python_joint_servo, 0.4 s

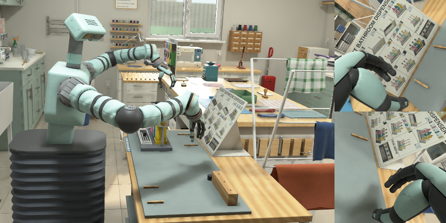R joints 61 68 -45 97 108 -69 13, 552 -227 146, -1 5 -100, 71 70 2, 40, tips 12 13 104, 20 65 105, 6 66 105. L joints 76 85 -47 115 110 -83 56, 497 259 273, 0 0 -100, -94 34 0, 39, tips 13 -13 104, 20 -65 105, 5 -65 105. Torso joints 247. Base. Camera 164 -1729 631, 17 96 -24, 99 -16 5
right.servo_j([1.063, 1.179, -0.789, 1.692, 1.879, -1.200, 0.231])
right.gripper.move(0.040)
right.move_thumb(0.012, 0.013, 0.104)
right.move_index(0.020, 0.065, 0.105)
right.move_middle(0.006, 0.066, 0.105)
left.servo_j([1.323, 1.491, -0.817, 2.004, 1.912, -1.443, 0.974])
left.gripper.move(0.039)
left.move_thumb(0.013, -0.013, 0.104)
left.move_index(0.020, -0.065, 0.105)
left.move_middle(0.005, -0.065, 0.105)
torso.move(0.247)
base.move(0.000, 0.000, 0.000)

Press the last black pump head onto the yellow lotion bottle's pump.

right.servo_j([1.011, 1.242, -0.821, 1.692, 1.662, -1.117, 0.499])
left.gripper.move(0.040)
